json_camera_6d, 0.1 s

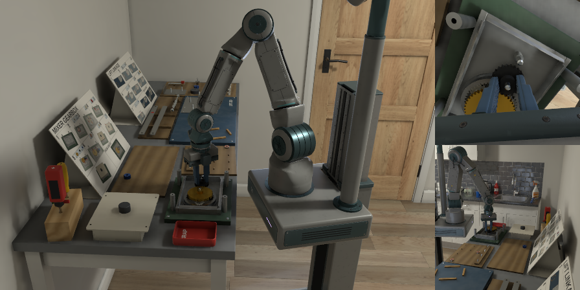R -56 121 1523, 0 90 43, 87 -21 44, 25. Base. Camera 842, 1 -90 -44
{"arm": {"position": [-0.056, 0.121, 1.523], "rotation": [-0.492, -0.379, 0.784, 0.871, -0.213, 0.444], "gripper": 0.025}, "base": [0.000, 0.000, 0.000]}

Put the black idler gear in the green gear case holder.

{"arm": {"position": [-0.056, 0.122, 1.524], "rotation": [-0.492, -0.378, 0.784, 0.871, -0.213, 0.443], "gripper": 0.035}, "base": [0.000, 0.000, 0.000]}
